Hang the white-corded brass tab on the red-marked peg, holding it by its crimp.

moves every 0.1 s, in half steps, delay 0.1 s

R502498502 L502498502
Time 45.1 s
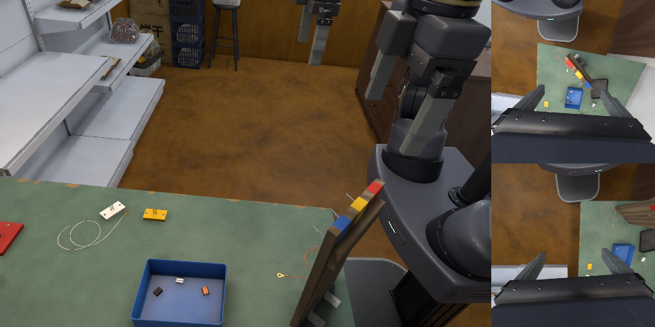C541 R535557411500600500504500400110e605513441 L548549338500600500504500400110e619515317

B500498503
B500493509
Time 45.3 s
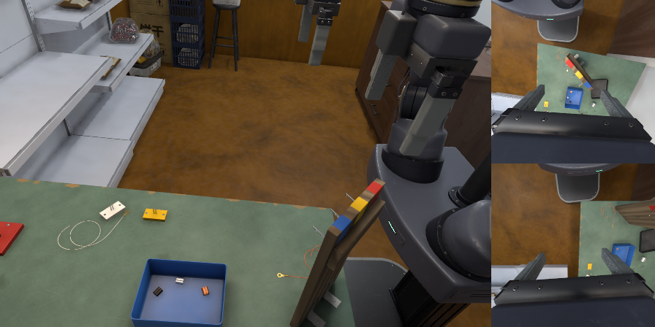C541 R535557411500600500504500400110e605513441 L548549338500600500504500400110e619515317

R502500502 B500486519
B500479529
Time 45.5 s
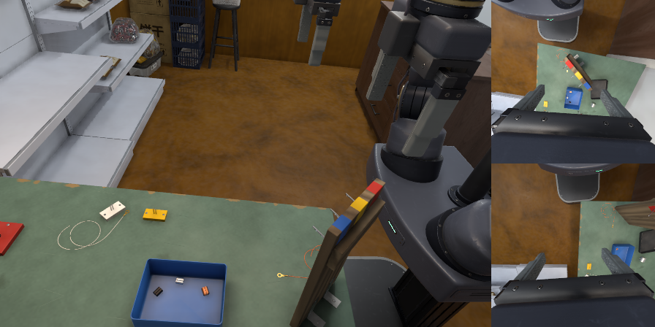C541 R535557410500600500505500400110e605513442 L549549337500600500505500400110e620515318

B500473538
B501467546
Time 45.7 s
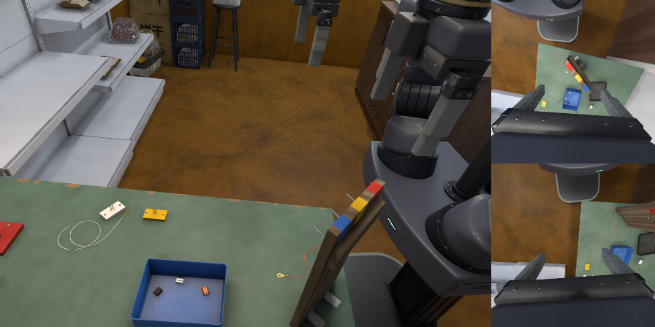C541 R534557410500600500510500400110e603513444 L551549338500600500510500400110e623515322

B502460555
B502454563
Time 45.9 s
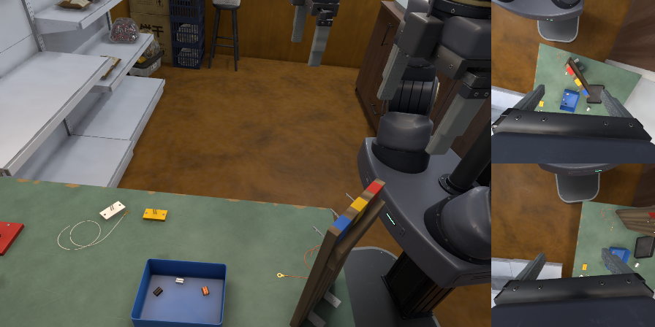C541 R532557409500600500517500401110e599513448 L555549339500600500517500401110e627515327

B502450568
B502446575
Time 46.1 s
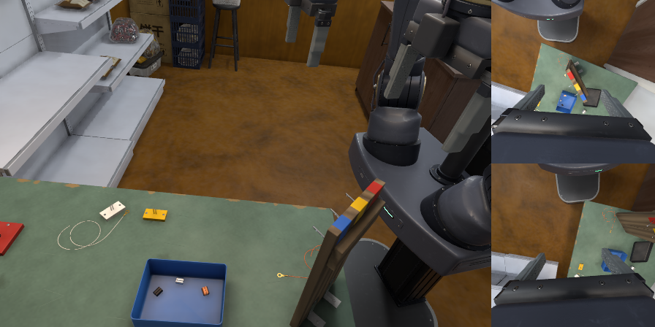C541 R531557409500600500523500403110e594513453 L558549340500600500523500403110e632515335

B503443578
B504441582
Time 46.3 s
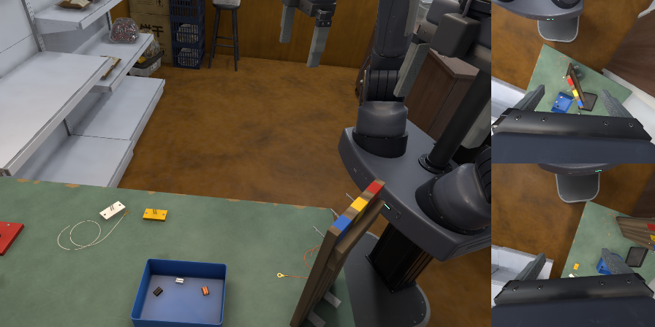C541 R529557408500600500534500406110e587513458 L564549342500600500534500406110e638515345

B504439584
B504438585
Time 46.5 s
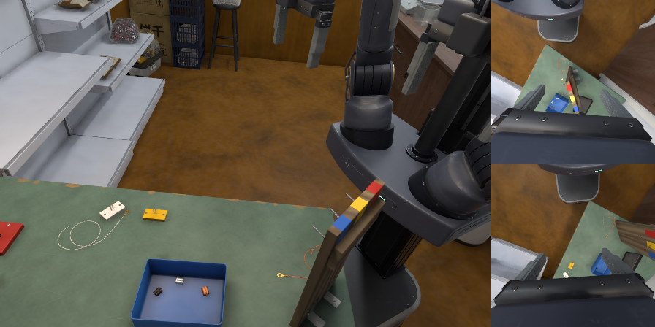C541 R527557406500600500547500412110e579514463 L570549346500600500547500412110e642515356

B503439584
B503440584
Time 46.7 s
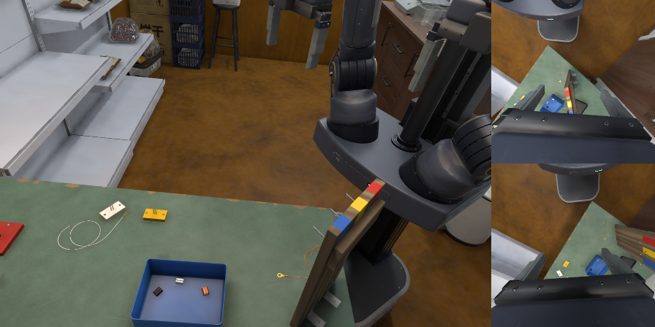C541 R525557404500600500558500418110e569514467 L576549350500600500558500418110e646515369

B503442580
B503444577
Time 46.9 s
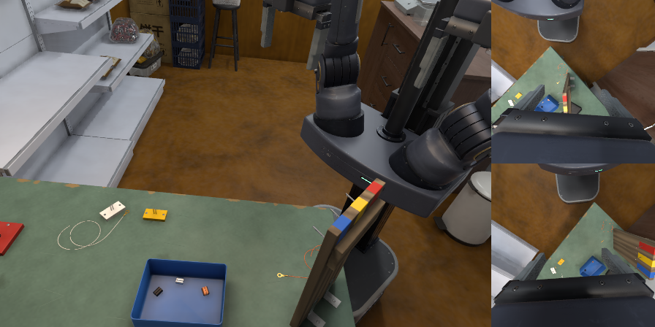C541 R524557402500600500567500426110e560514470 L580549355500600500567500426110e648515382

B503448572
B502453565
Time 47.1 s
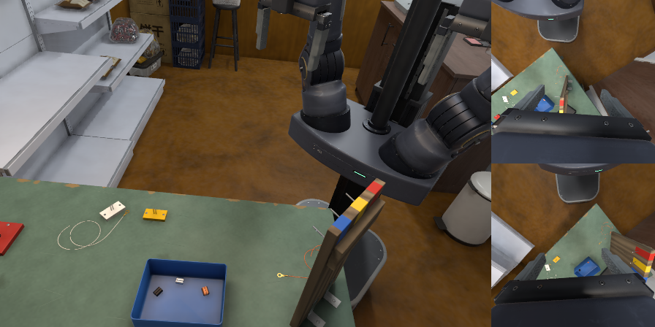C541 R522557400500600500575500434110e550514472 L584549360500600500575500434110e648515395

L504500499 B502458559
B501463551
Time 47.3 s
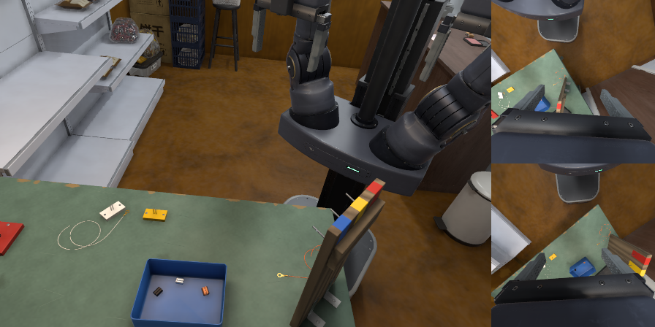C541 R521557399500600500580500440110e542514472 L586549363500600500580500440110e647515405

B501468544
B500474535
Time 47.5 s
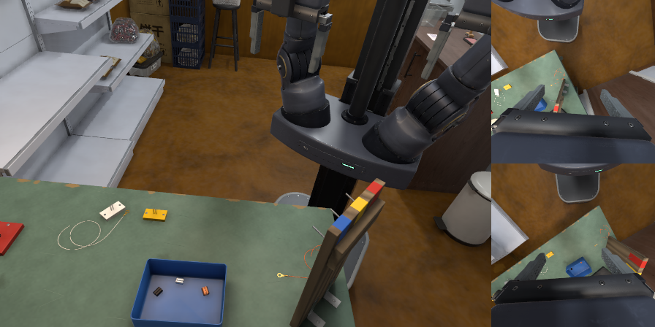C541 R521557397500600500585500447110e536514472 L588549367500600500585500447110e646515413

B500481526
B500489516
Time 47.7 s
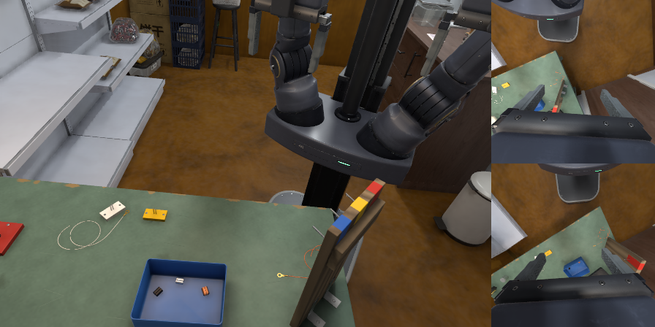C541 R520557396500600500587500451110e532513472 L589549369500600500587500451110e644515419

hold
hold
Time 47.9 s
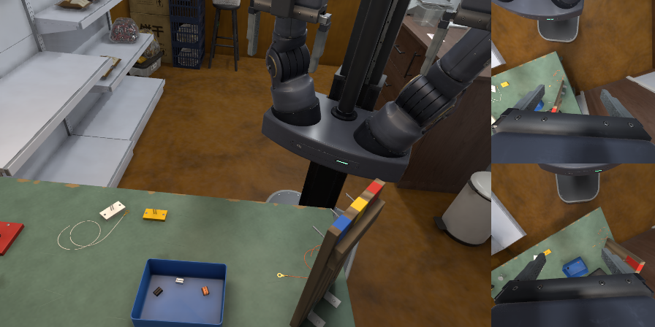C541 R520557396500600500588500453110e530513472 L590549370500600500588500453110e644515422

hold
hold
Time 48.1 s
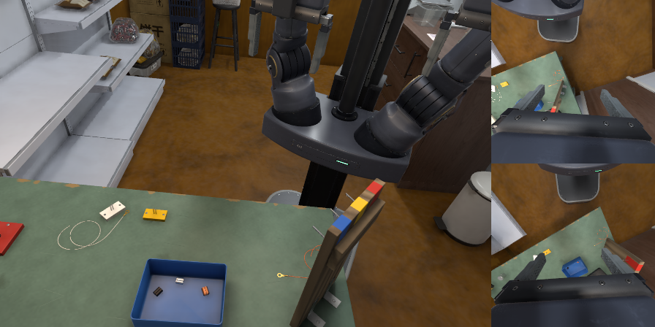C541 R521557395500600500588500453110e530513472 L590549370500600500588500453110e644515422

hold
hold
R498502502500500500493
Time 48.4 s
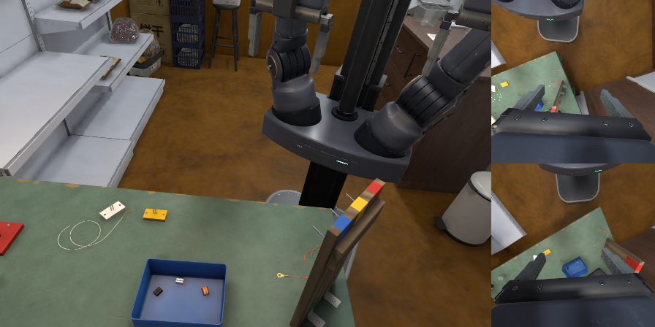C541 R521557395500600500588500453110e530513472 L590549370500600500588500453110e644515422

R486514500500496500500
R467528497498492500479
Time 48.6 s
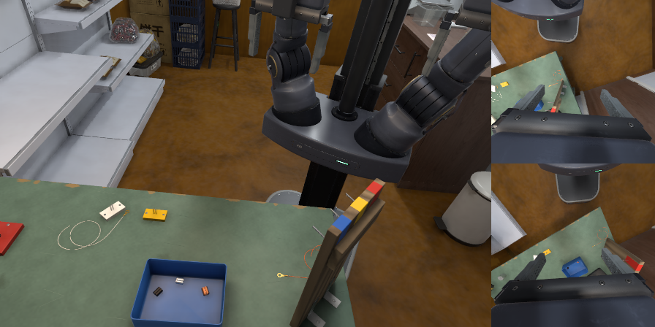C541 R521557395500600500588500453110e530513472 L590549370500600500588500453110e644515422

R447546493498488500500
R434560491496484501463
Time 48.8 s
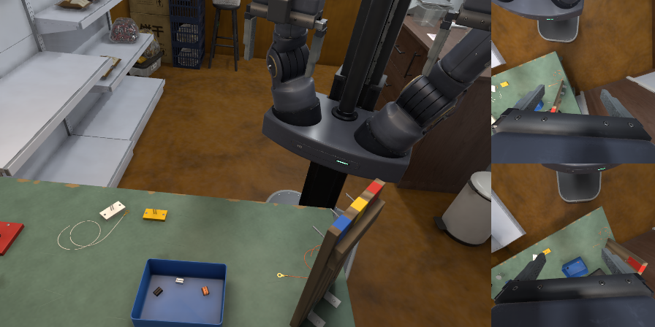C541 R518560395500600500589500455110e529514471 L590549370500600500588500453110e644515422

R426570488496482501500
R422572489496480501475
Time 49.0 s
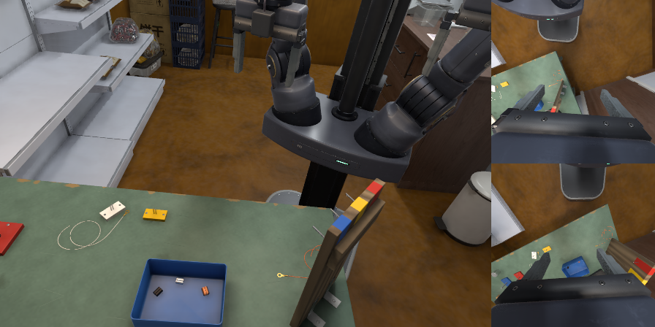C541 R511566393500600499592500460085e526514471 L590549370500600500588500453110e644515422

R417576487496480501500
R421572487496480501488
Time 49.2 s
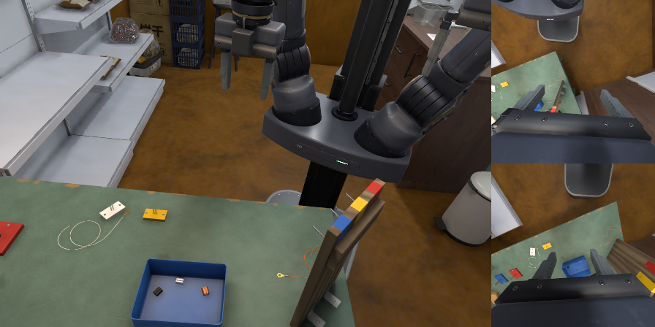C541 R502574392500600498594499467060e523515469 L590549370500600500588500453110e644515422

R422574489496480501500
R420574489496480501494
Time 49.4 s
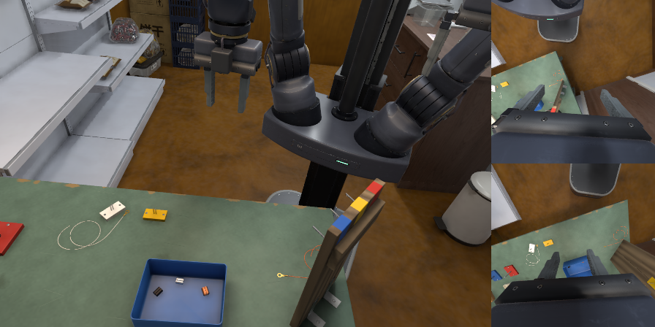C541 R496580391500600497596499472053e520517466 L590549370500600500588500453110e644515422

R419574487496480501500
R419574487494480503494
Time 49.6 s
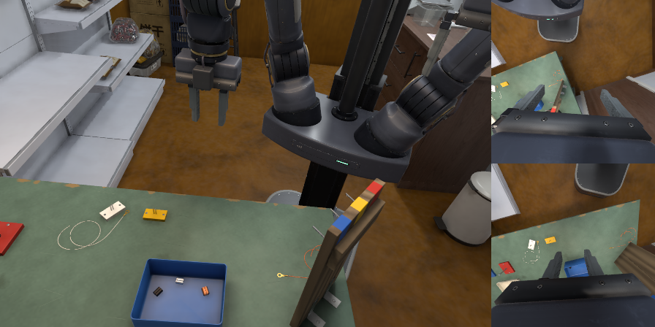C541 R486590389501600496598498481042e517519463 L590549370500600500588500453110e644515422

R419574487494480503500
R422572489496480501495
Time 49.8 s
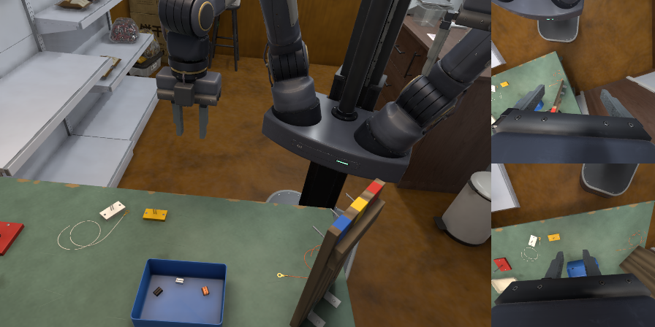C541 R477598388501600494599499489036e513522458 L590549370500600500588500453110e644515422

R419576487496480501500
R424576489496480501500
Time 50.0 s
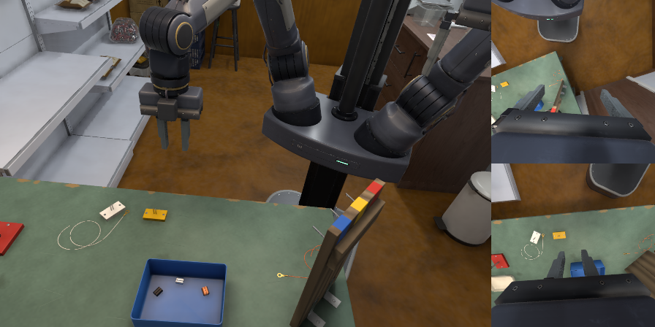C541 R468606386501600493600499496031e508526454 L590549370500600500588500453110e644515422

R428582488496480501500
R432582489494480501497
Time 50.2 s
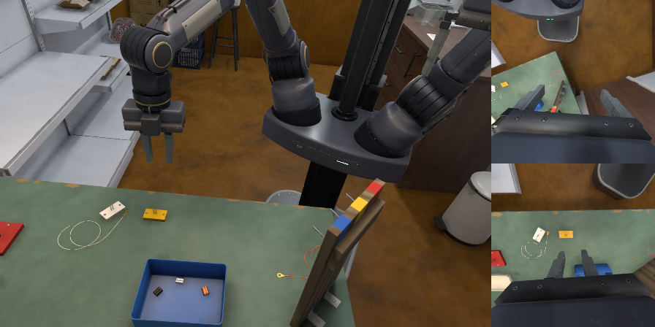C541 R460614385502600492600498504031e503532450 L590549370500600500588500453110e644515422

R436588491494480501500
R440590490496480501500
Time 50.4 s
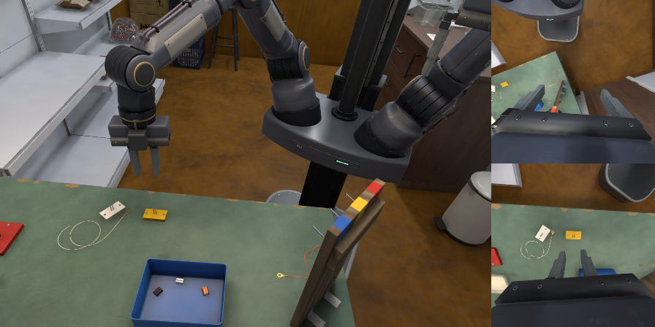C541 R453623383503600491599498511028e497538447 L590549370500600500588500453110e644515422

R448584491496482503500e461568469
R455574494496484503500
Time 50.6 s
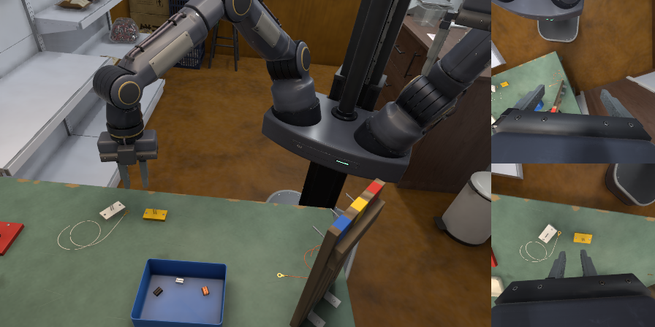C541 R446633382503599490598498518028e491545444 L590549370500600500588500453110e644515422

R469554496496488501500
R477536497498492500500
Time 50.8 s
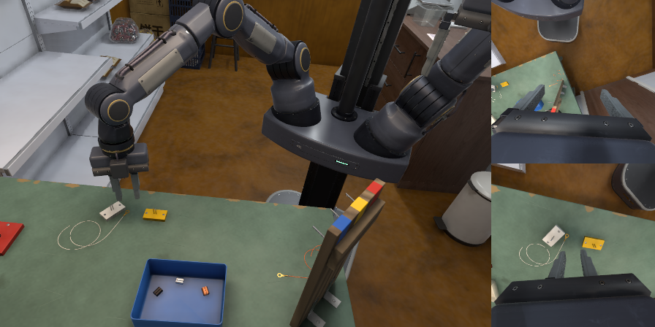C541 R441641382503599489597499524028e488552442 L590549370500600500588500453110e644515422

R490518497
R498504500
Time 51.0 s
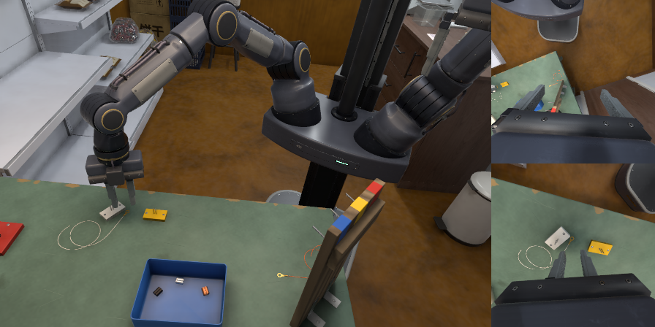C541 R439645381504599488596499528028e486556441 L590549370500600500588500453110e644515422

hold
hold
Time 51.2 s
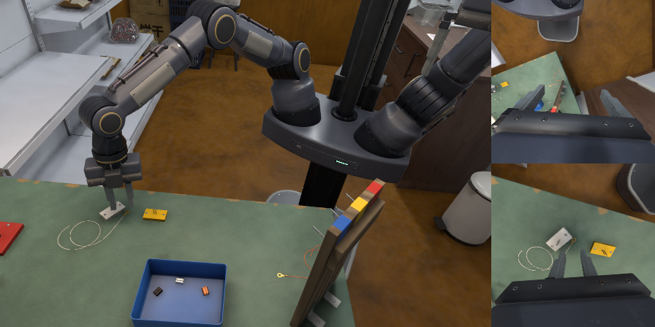C541 R438646381504599489596499528028e485556440 L590549370500600500588500453110e644515422

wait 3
R502496502
hold
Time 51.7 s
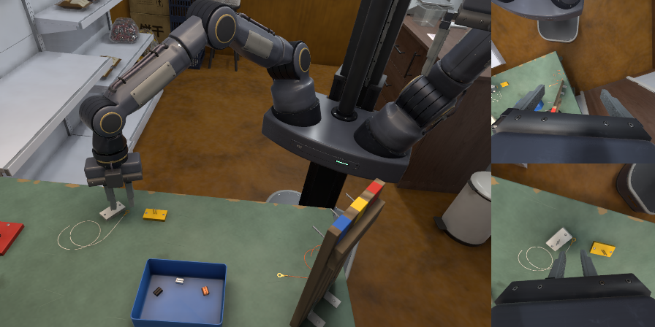C541 R438646381504599488596500528028e485556440 L590549370500600500588500453110e644515422

hold
hold
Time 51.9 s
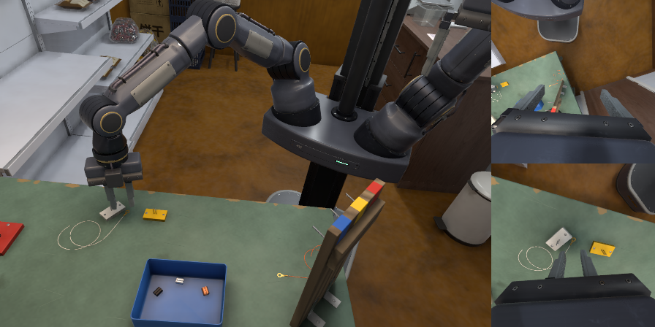C541 R438646381504599488596500528028e485556440 L590549370500600500588500453110e644515422

R506514501498498500500
R510530499
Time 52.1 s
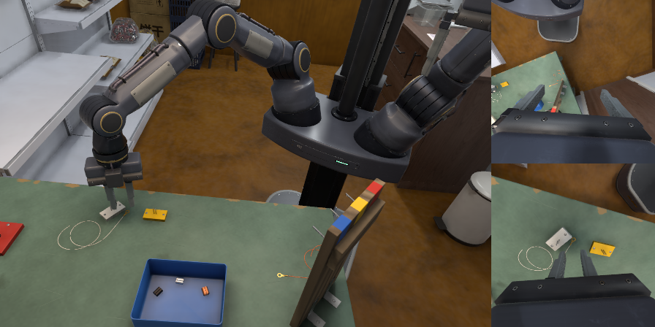C541 R438646381504599488596500528028e485556440 L590549370500600500588500453110e644515422

R510538499
R506534499
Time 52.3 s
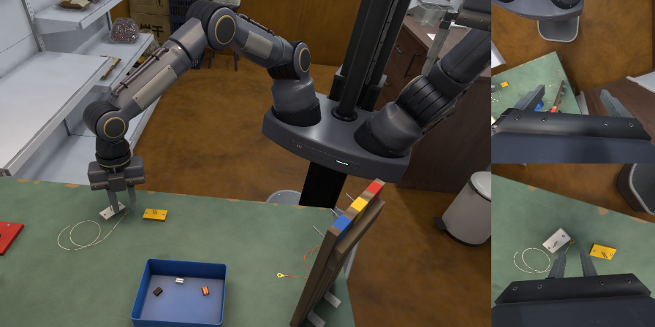C541 R439650381504599488596500529028e485557440 L590549370500600500588500453110e644515422

R502528502
R500522502
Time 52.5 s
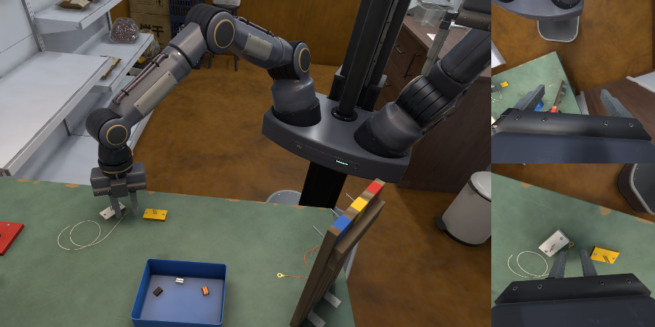C541 R440654381504599488596500529028e485559439 L590549370500600500588500453110e644515422

R502514502
hold
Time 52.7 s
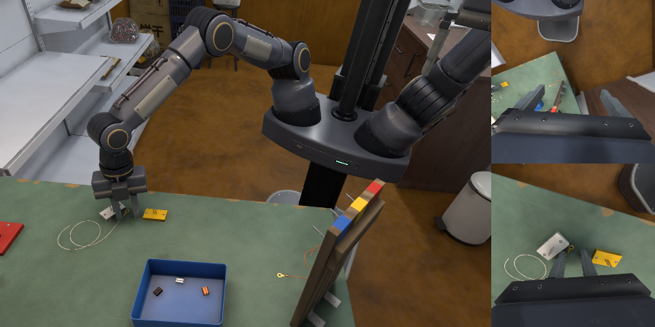C541 R440656381504599488596500529028e484560439 L590549370500600500588500453110e644515422

R502502502500500500472
hold
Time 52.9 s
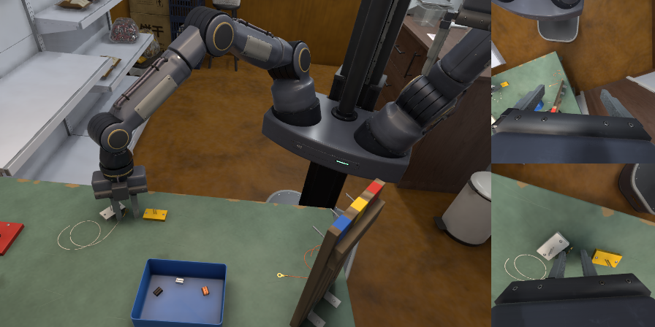C541 R440656381504599488596500529028e484560439 L590549370500600500588500453110e644515422

hold
hold
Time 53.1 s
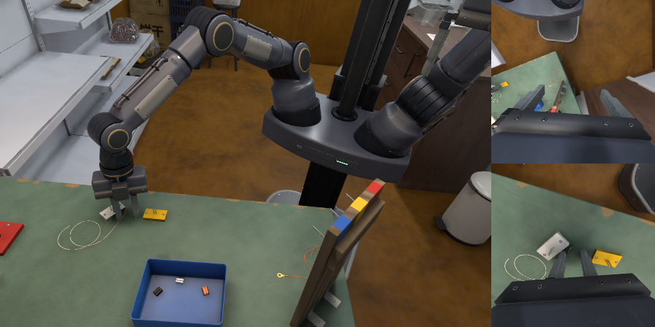C541 R440656381504599488596500529028e484560439 L590549370500600500588500453110e644515422

hold
hold
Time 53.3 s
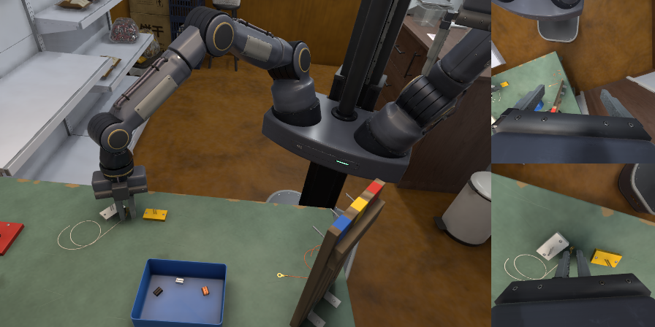C541 R440656381504599488596500529006e484560439 L590549370500600500588500453110e644515422

hold
R502502502
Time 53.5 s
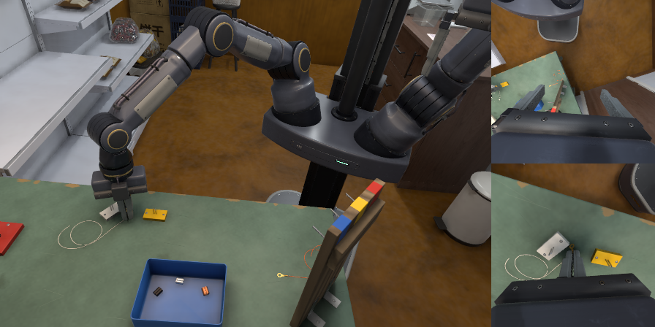C541 R440656381504599488596500529002e484560439 L590549370500600500588500453110e644515422

R502496502
R502484502
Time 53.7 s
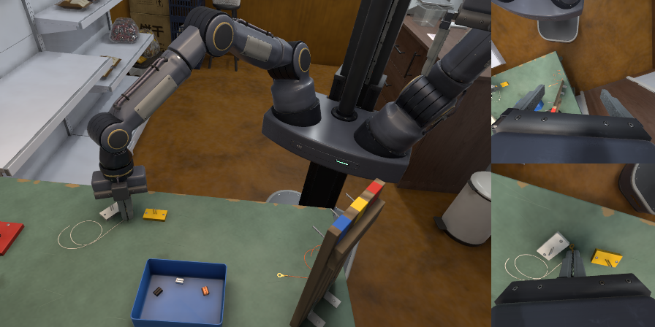C541 R440656381504599488596500529002e484560439 L590549370500600500588500453110e644515422

R502468500
R500458500
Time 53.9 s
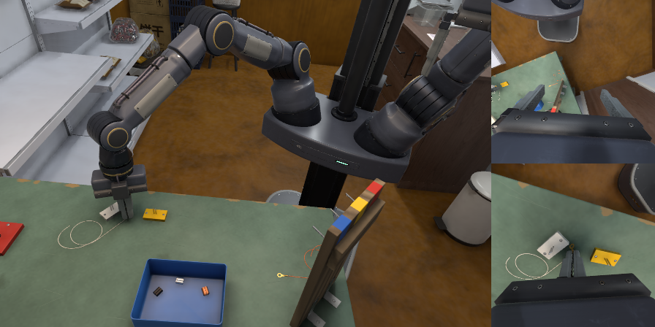C541 R440654381504599488596500529002e484560439 L590549370500600500588500453110e644515422

R500460502
R500468502
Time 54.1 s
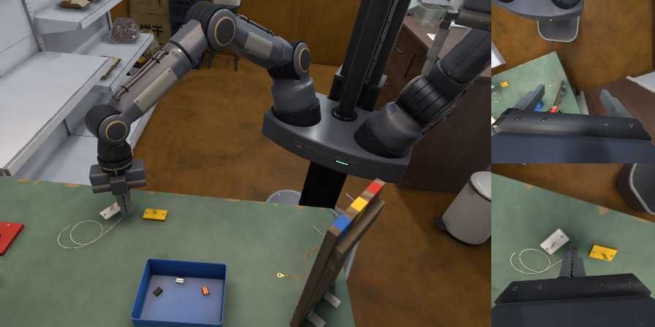C541 R440650381504599488596500529002e485558440 L590549370500600500588500453110e644515422

R502480502
hold
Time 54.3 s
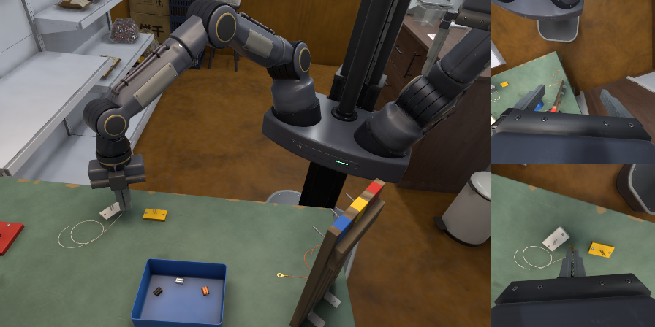C541 R440647381504599488596500529002e485556441 L590549370500600500588500453110e644515422

hold
hold
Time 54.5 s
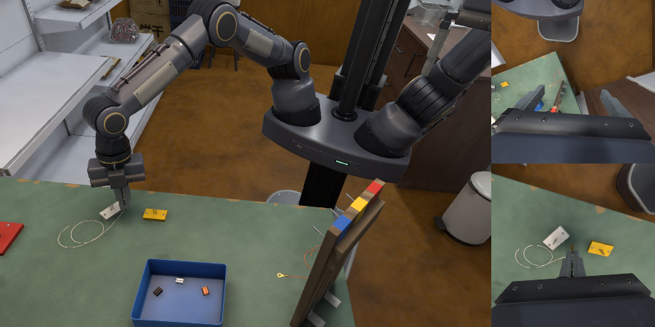C541 R440646381504599488596500529002e486555441 L590549370500600500588500453110e644515422

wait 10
R506492501501506496500
R514488500503512490500
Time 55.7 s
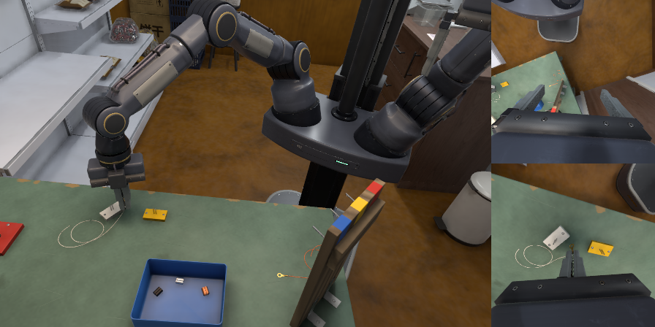C541 R440646381504599488596500529002e486555441 L590549370500600500588500453110e644515422

R522482497504520485500
R526480496503526481500
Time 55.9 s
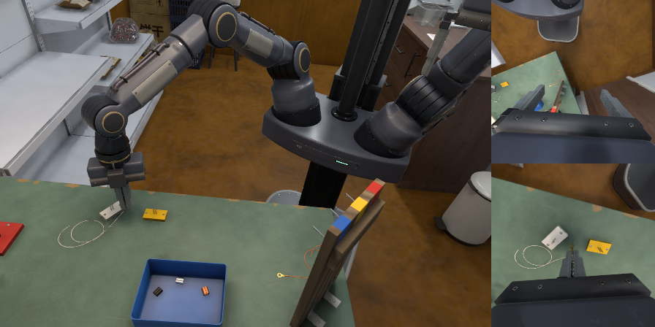C541 R441645381507599489597496525002e486556441 L590549370500600500588500453110e644515422

R528476496503528477500
R528476498505530475500
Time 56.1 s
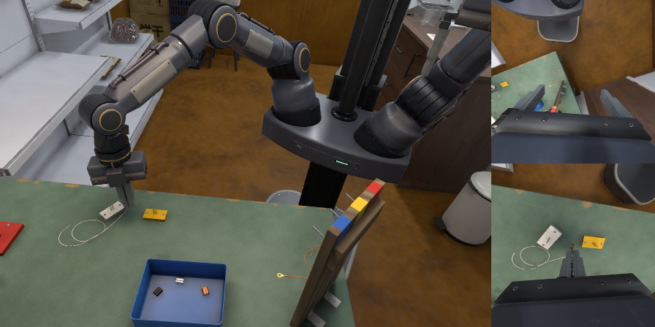C541 R443643380512599489598490515002e486556440 L590549370500600500588500453110e644515422

R530476496505530475500
R532476496505532475500
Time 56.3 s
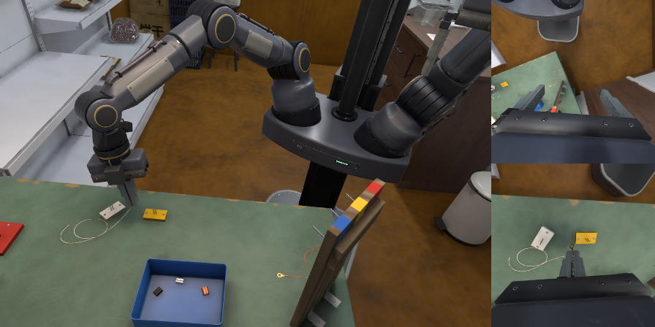C541 R446641379519597489598481505002e485557440 L590549370500600500588500453110e644515422

R530474496505530475500
R530474496505530475500
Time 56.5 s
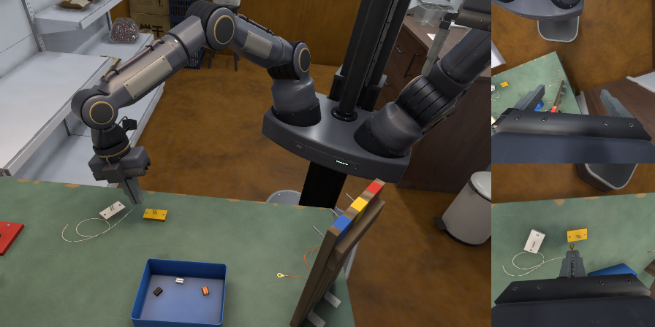C541 R449639379525596488597475496002e484557441 L590549370500600500588500453110e644515422

R529474494505532475500
R531474494505530477500
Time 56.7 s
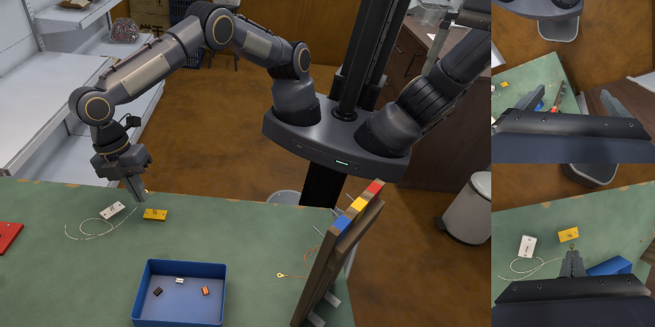C541 R452636378534593486592464482002e484558441 L590549370500600500588500453110e644515422

R531472494505530477500
R535472493505532475500
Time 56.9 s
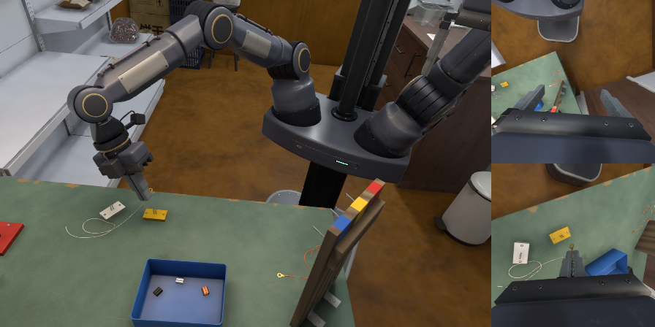C541 R455634377539590483586457471002e483557442 L590549370500600500588500453110e644515422

R535474493503530475500
R537474493503530477500
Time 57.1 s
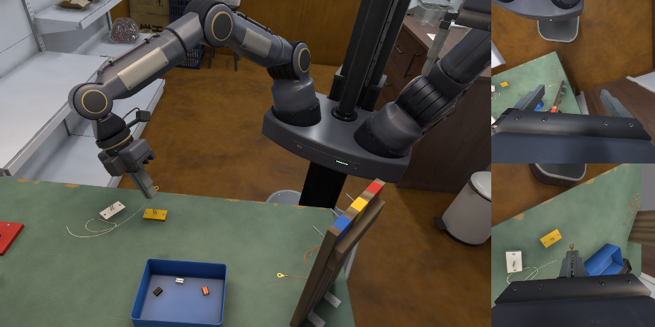C541 R459631376545587480578451461002e483556443 L590549370500600500588500453110e644515422

R539474492505530477500
R543472490505532475500
